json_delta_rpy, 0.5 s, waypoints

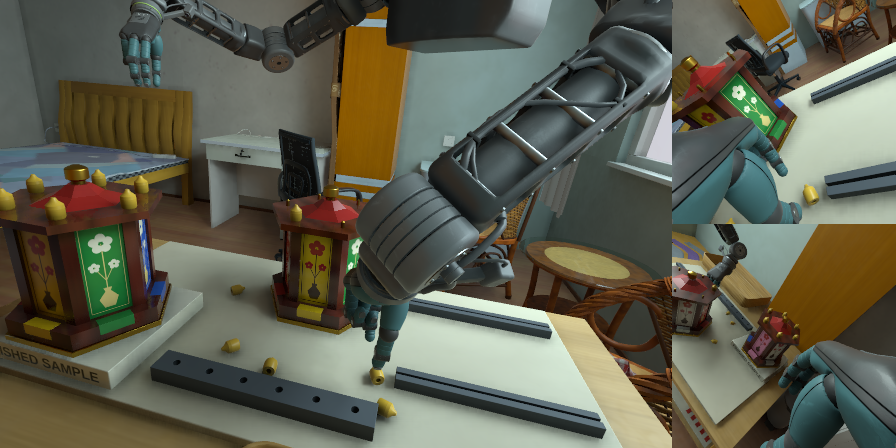R 571 -339 1146, 0 0 -100, 50 87 0, 63, tips 15 8 124, 23 86 125, 6 86 126, -10 40 66. L 453 323 852, 0 -1 -100, 48 88 -1, 20, tips 15 -22 124, 15 -71 126, 6 -43 74, -10 -40 66. Base. Camera 727 579 1143, -57 -75 -34, -81 58 8

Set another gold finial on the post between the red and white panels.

{"right": {"position": {"x": -0.1, "y": 0.4, "z": -0.3}, "rotation": {"roll": 0.1, "pitch": 0.0, "yaw": 0.0}}, "left": {"position": {"x": -9.4, "y": 2.9, "z": -9.5}, "rotation": {"roll": 0.2, "pitch": -0.2, "yaw": 1.5}, "grip": 0.20, "thumb": {"thumb_x": 0.1, "thumb_y": 0.7, "thumb_z": 0.1}, "index": {"index_x": -0.9, "index_y": -0.4, "index_z": -0.1}, "middle": {"middle_x": -0.1, "middle_y": -0.4, "middle_z": -0.5}, "ring": {"ring_x": 0.0, "ring_y": 0.0, "ring_z": 0.1}}}
